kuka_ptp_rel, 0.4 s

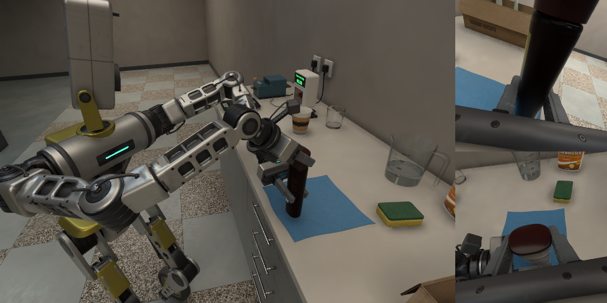R joints 96 -9 -67 54 -101 60 3, 565 210 210, 40 68 -62, 86 -51 0, 53. L joints -56 121 38 112 -33 -17 -44, 571 202 92, 83 -49 -26, -51 -86 0, 34. Torso joints 341. Camera 730 -335 550, -50 70 -51, 83 56 -4

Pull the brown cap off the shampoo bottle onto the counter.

R: PTP_REL {A1 -0.08, A2 0.11, A3 -0.03, A4 0.21, A5 -0.12, A6 -0.23, A7 0.07}
R: GRIP(43.7)
L: GRIP(23.5)
